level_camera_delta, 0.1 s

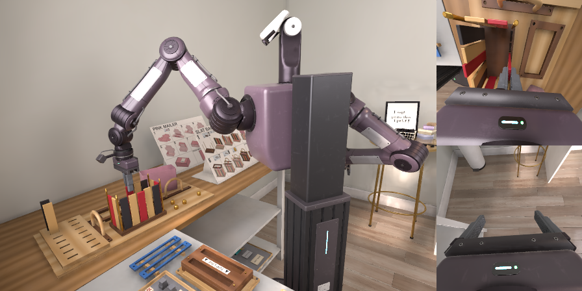R 609 548 1293, 40 73 55, 81 0 -59, 110. L -365 407 904, 0 100 0, -73 0 69, 5. Base. Camera 542, -2 27 96, 100 6 0

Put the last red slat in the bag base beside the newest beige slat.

R500500500 L500501500500500500515 B500500500
